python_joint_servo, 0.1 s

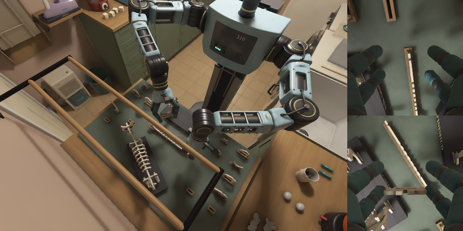R joints 104 38 -104 102 -83 52 -86, 528 -40 1057, 26 42 -87, 85 -52 0, 51, tips 19 -34 131, 19 33 131, -19 35 131, -19 -35 131. L joints 86 29 -89 81 -99 89 43, 554 142 995, 7 7 -99, 99 -14 6, 54, tips 19 35 131, 19 -35 131, -19 -35 131, -19 35 131. Torso joints 751. Base. Camera 778 194 1661, -39 -30 -87, -63 78 1
right.servo_j([1.808, 0.666, -1.824, 1.773, -1.448, 0.914, -1.503])
right.gripper.move(0.051)
right.move_thumb(0.019, -0.034, 0.131)
right.move_index(0.019, 0.033, 0.131)
right.move_middle(-0.019, 0.035, 0.131)
right.move_ring(-0.019, -0.035, 0.131)
left.servo_j([1.505, 0.514, -1.548, 1.409, -1.729, 1.558, 0.758])
left.gripper.move(0.054)
left.move_thumb(0.019, 0.035, 0.131)
left.move_index(0.019, -0.035, 0.131)
left.move_middle(-0.019, -0.035, 0.131)
left.move_ring(-0.019, 0.035, 0.131)
torso.move(0.751)
base.move(0.000, 0.000, 0.000)

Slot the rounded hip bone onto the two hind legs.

right.servo_j([1.803, 0.579, -1.786, 1.781, -1.364, 0.924, -1.633])
right.move_index(0.019, 0.034, 0.132)
right.move_middle(-0.019, 0.022, 0.129)
right.move_ring(-0.019, -0.022, 0.129)
left.servo_j([1.472, 0.494, -1.519, 1.283, -1.668, 1.547, 0.772])
left.gripper.move(0.055)
left.move_index(0.019, -0.036, 0.131)
left.move_middle(-0.019, -0.036, 0.131)
